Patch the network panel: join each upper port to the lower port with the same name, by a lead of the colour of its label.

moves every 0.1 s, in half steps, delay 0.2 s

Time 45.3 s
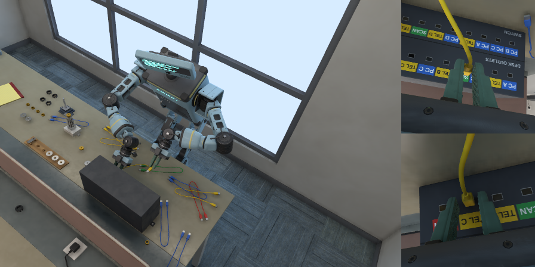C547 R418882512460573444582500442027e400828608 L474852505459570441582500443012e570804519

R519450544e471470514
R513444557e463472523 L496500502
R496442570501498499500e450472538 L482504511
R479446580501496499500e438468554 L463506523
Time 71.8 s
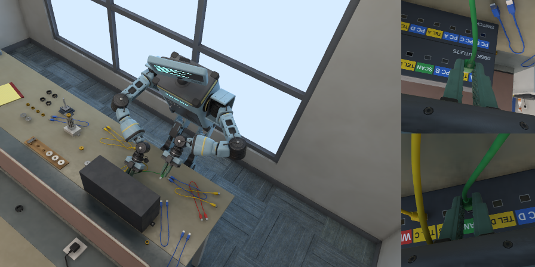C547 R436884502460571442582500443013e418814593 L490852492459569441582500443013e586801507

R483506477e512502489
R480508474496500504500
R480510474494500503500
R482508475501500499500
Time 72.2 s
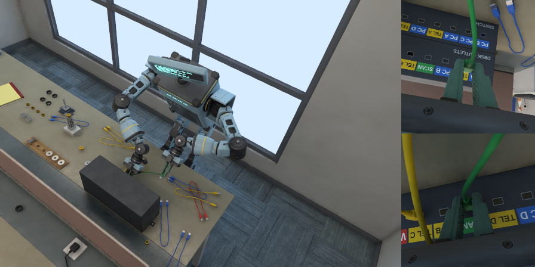C547 R434884500459570441582500442013e419814591 L490851493459569441582500443013e586801507

R482508475507500495500
hold
hold
hold
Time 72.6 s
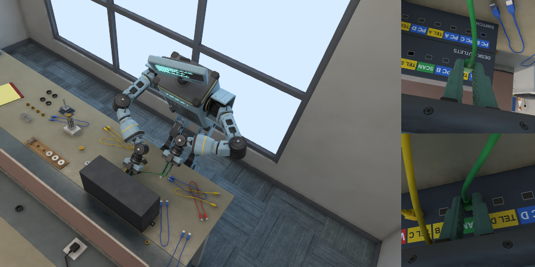C547 R434884500460572444582500442013e419814591 L490851493459569440582500443013e586801507

R491504489
R500502500
R503500500500500500500
R501500499501500499514
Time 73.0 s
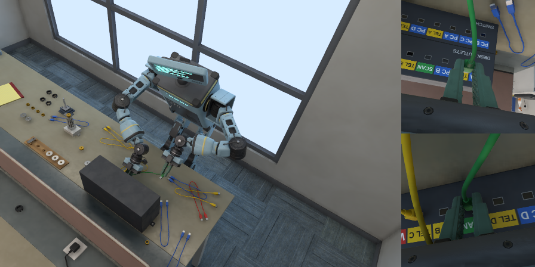C547 R434884500460572443582500442013e418814592 L490852492459569441582500443013e587801507

hold
hold
hold
R500498503
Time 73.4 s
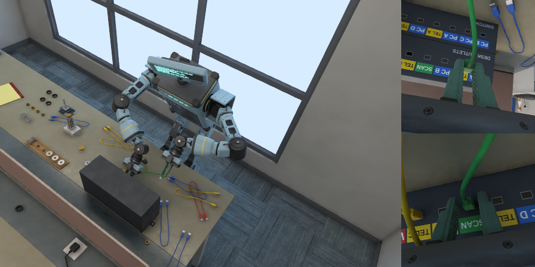C547 R434884500460572444582500442027e419814592 L490852492459569441582500443013e587801507

R509482514
R517462526e485468508
R525444538e482454511
R531432547e479450514
R537424552e482446514
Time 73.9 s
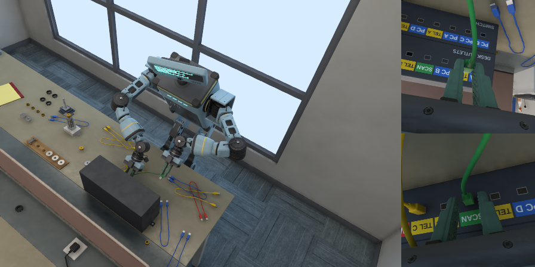C547 R437878504460572444582500442027e416807593 L490852492459569441582500443013e586801507

R535420556e484446515 L497502503
R523420558e480444522 L482504511
R503430565 L461510522
R470450572501498499500 L438514527
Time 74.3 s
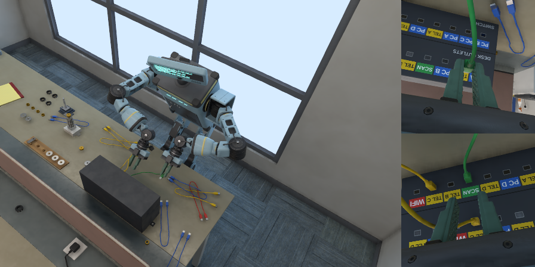C547 R445861516460572443582500443027e411795597 L489852492459569441582500443013e584801507

R440474575501494499500 L421520525
R423486573503492497500e430482593 L417526503
R422494572504492498500e433484601 L425530475e429512501
R423496570504490498500e439492609 L447524463
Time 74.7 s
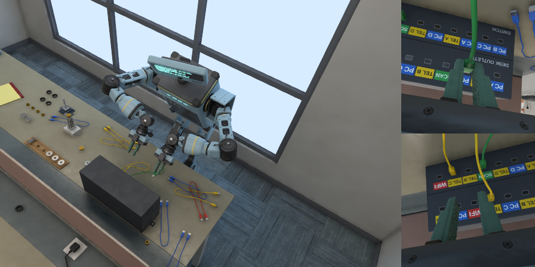C547 R436852532463573442584500445027e397789614 L475856497459570441582500443013e567804505

R421496569504490498500e444498619 L468514463
R422496572503490497500e455504624 L486508479
R424494572501490499500e467508623 L495502493
R431492570503490500500e476508622
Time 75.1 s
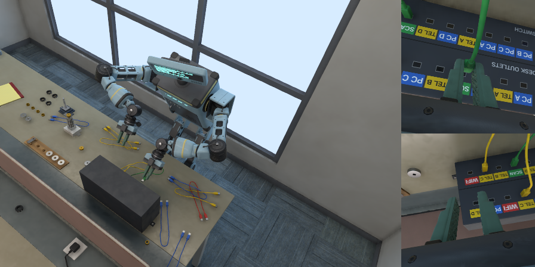C547 R419851548468575442588500452027e386789639 L464861490460570441582500443013e560806506

R441494568504492498500e487512613
R458494559504492498500e496510594 L503504500
R474490547503492500500
R489494525
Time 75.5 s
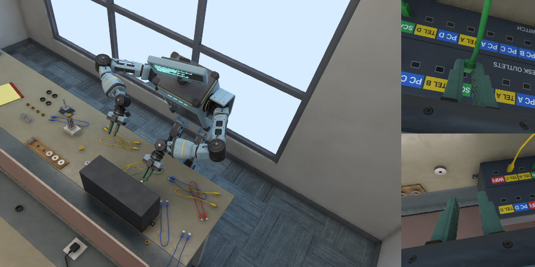C547 R404849563473576441591500458027e382791664 L464861490459570441582500443013e560806506

R496500507500500500500
hold
hold
L489500485
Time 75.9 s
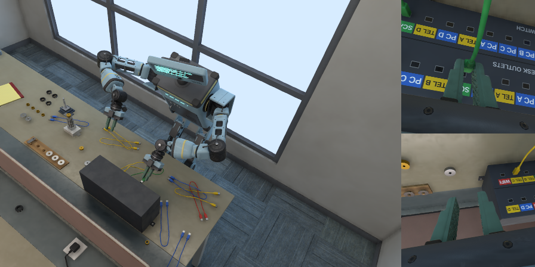C547 R402848568475576441592500461027e383792669 L464860490459569441582500443013e560806506

L479500470
L480500471500498500500
L488500481
L491500486499500501500
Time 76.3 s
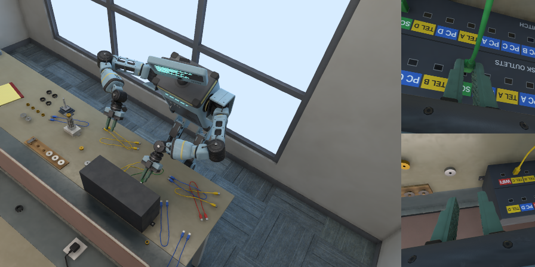C547 R402848568475576441592500461027e383792669 L461860486459570441582500443013e558806506

L488502481
L480502471
L475504462496500504500
L472508456490502508500e490506502
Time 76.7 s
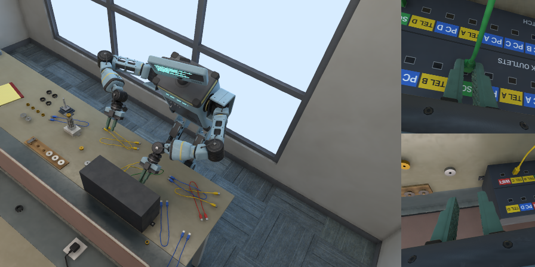C547 R403848569475576441592500461027e383792669 L461860485460570441583500444013e556806506

L469508451486502509500
L472508456496502504500
L490508478504500498500
L490506478506500497500
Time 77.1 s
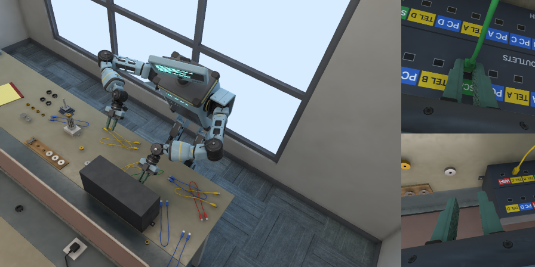C547 R402848568475576441592500461027e382792669 L458861481459568439583500444013e555807506

hold
hold
hold
L489506474
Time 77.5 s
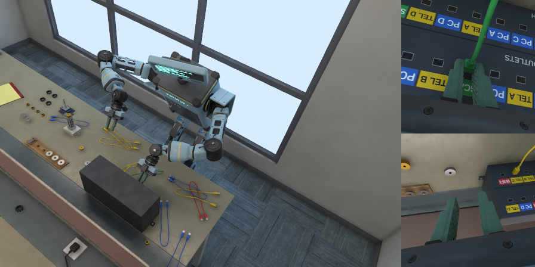C547 R402848568475576441592500461027e383792669 L458861482460571442583501444013e554806506

L486506471
hold
hold
hold
L494504486
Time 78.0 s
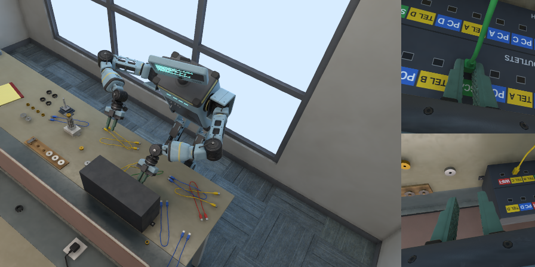C547 R402848569475576440592500461027e383792669 L458861482460571442583501444013e554806506

L501502499500500500500
L500500500
L499500499500500500514
hold
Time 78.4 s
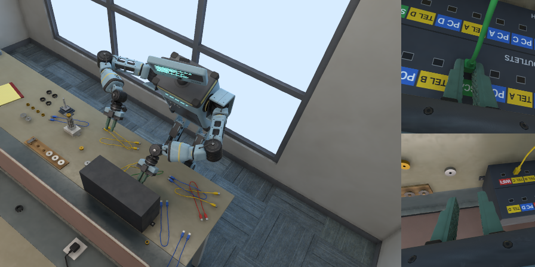C547 R402848568475577441592500461027e382792669 L458861482460571442583501444013e555806506

hold
hold
L501500499
L506492505
L512482514
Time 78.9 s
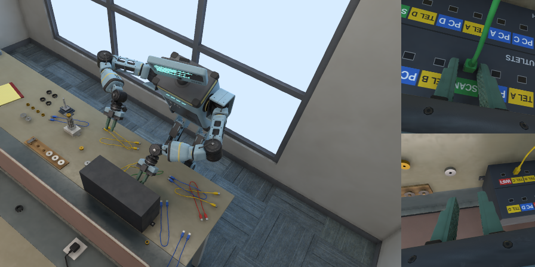C547 R402848568475576441592500461027e383792669 L457860482460571442583501444027e555806506

L517474523e515478498
L521470524
L531468523501490499500
L541472521506478497500
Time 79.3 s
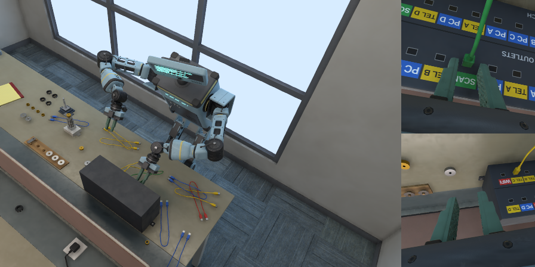C547 R402848568475576441592500461027e383792669 L460856485460571442583501444027e558803506

L550480513506472497500
L557492506506468497500
L559500497507466495500e511492499
L561506493507464495500e511494499
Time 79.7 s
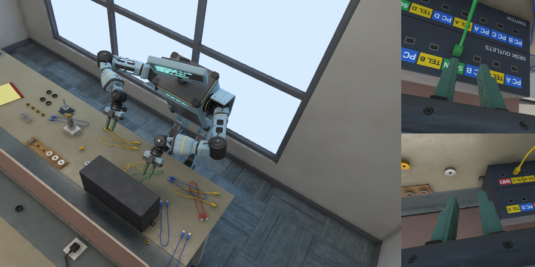C547 R402848568475576441592500461027e383792669 L470851489471573438591501458027e561800506

L559512489507464498500e514500499
L557516487507464498500
L556518486507464498500
L554520484507462498500
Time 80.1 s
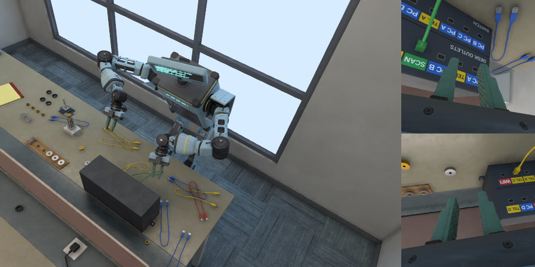C547 R402848568475576441592500461027e383792669 L483852487489577437599501484027e564800505

L553520483508464500500
L553520483508464500500
L554520482507464501500e516506501
L552522485507464501500
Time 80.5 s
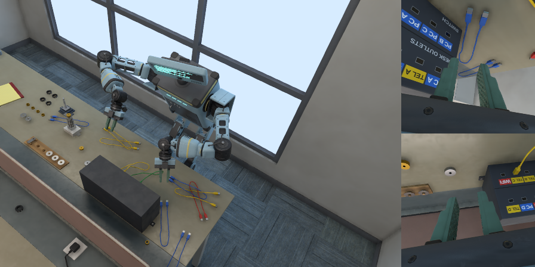C547 R402848568475576441592500461027e383792669 L495857484507581441599501512027e568803505

R500500500 L553522486507464501500
L553522486507464501500
L552520485506464503500
L552520485506464503500
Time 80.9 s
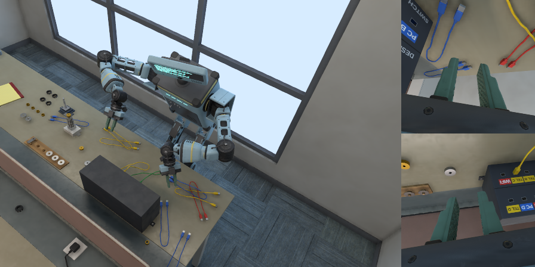C547 R402848568475577441592500461027e383792669 L507862480521584450592500539027e572806505

L552520485506464503500
L550520486506464505500e523506502
L549520485506464505500
L549520485504464504500
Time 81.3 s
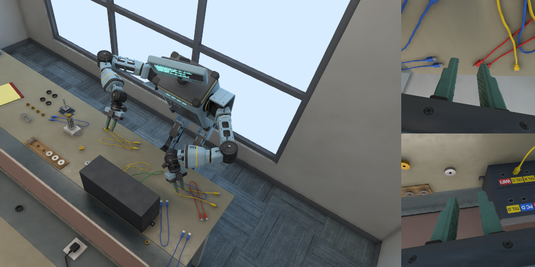C547 R402848568475577441592500461027e383792669 L520867477532587463575500566027e578808506

L546518488503466506500
L542518489503468506500
L535514491504470504500
L525510493503474503500
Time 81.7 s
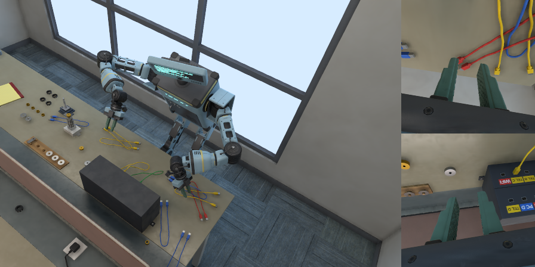C547 R402848568475576441592500461027e383792669 L529870474536589474558500581027e584810507

L513506498500486503500
L504502498
L500500500500500500500
hold
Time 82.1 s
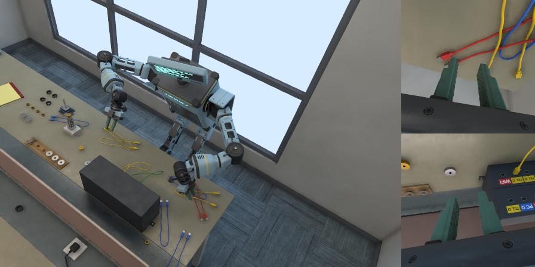C547 R402848568475576441592500461027e383792669 L534872473538591481545500589027e585811507

hold
hold
B498502500
B493508500
B486516501
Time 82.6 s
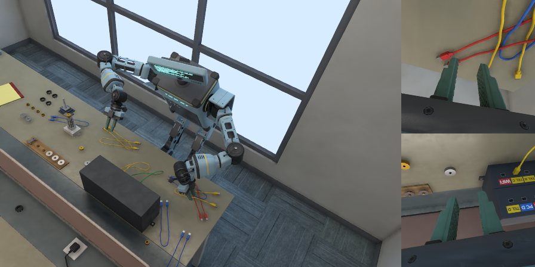C547 R402848568475577441592500461027e383792669 L534872473538590481545500589027e586811507

B480524501
B476528501
B475529501
B477527501
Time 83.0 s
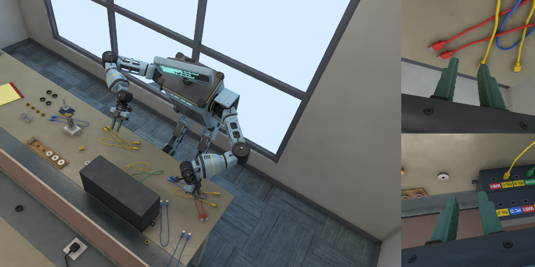C547 R415848569475577441592500461027e395792670 L547872474538590481545500589027e598811509

B482522501
B488515501
B495506500
hold
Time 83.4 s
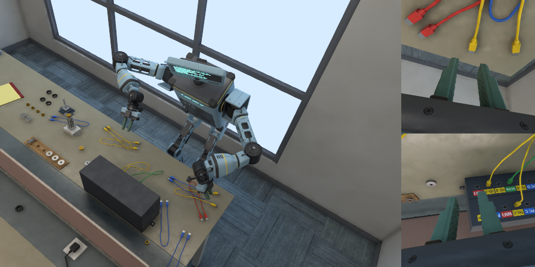C547 R429848570475576441592500461027e408792671 L561872476538591481545500590027e612811510

hold
hold
hold
hold
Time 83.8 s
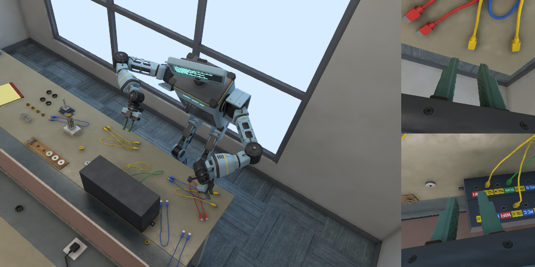C547 R428848570475577441592500461027e408792671 L560872476538590481545500589027e611811510

hold
hold
L503530500
L506554500
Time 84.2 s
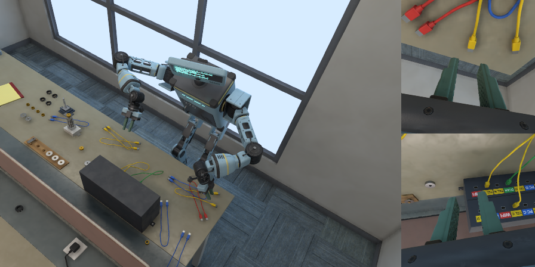C547 R428848570475577441592500461027e408792671 L560872476538590481545500589027e612811510

L503540500
L500512500
hold
hold
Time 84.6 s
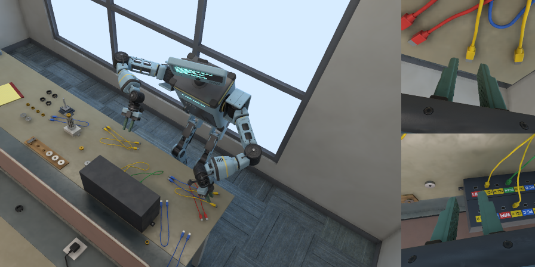C547 R428848570475577441592500461027e408792671 L561880475538590481545500589027e611815510

L517518496497496492500
L534536493492494482500
L534546493489494476500
L525546496489494479500
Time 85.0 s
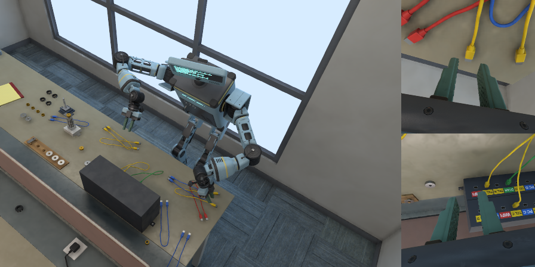C547 R428848570475576441592500461027e408792671 L564884475545587480542500591027e610816510

L514540499494496486500
L506532500e489510501
L500518500e493500499
hold
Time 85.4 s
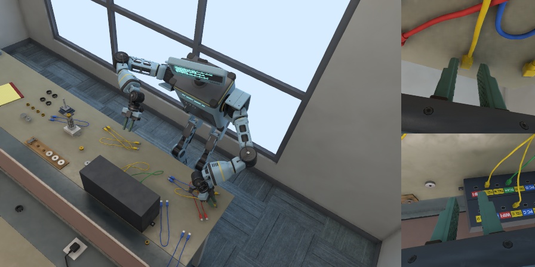C547 R428848570475577441592500461027e408792671 L568893474554581477540500592027e606821510

hold
L499504499501502501473
hold
hold
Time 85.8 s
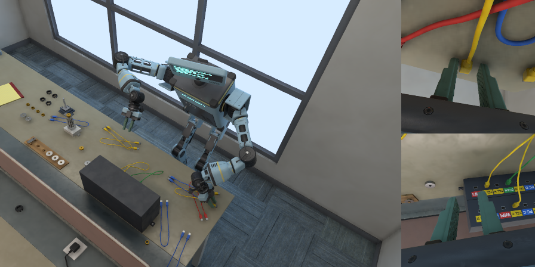C547 R428848570475576441592500461027e408792671 L568893474554581476540500592023e606820510

L500504503
R499500499500500500523 L500502503
R490498502504504498500 L500488503
R480494504510510495500 L500470503
